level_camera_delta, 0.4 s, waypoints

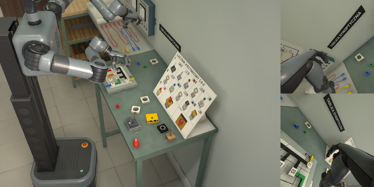R -115 1164 1509, 23 91 -34, 96 -16 22, 33, tips 17 13 112, 27 81 115, 6 44 75, -13 40 67. L -61 1000 1743, -10 94 33, -84 10 -53, 38, tips 17 -9 116, 27 -84 117, 6 -43 74, -13 -40 67. Camera 1292, 0 67 74, 100 1 0

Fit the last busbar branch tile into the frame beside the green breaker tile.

R499486432502481507506t500496502i500502502m500500500r500500499 L500500500500500500500t500500500i500500500m500500500r500500499
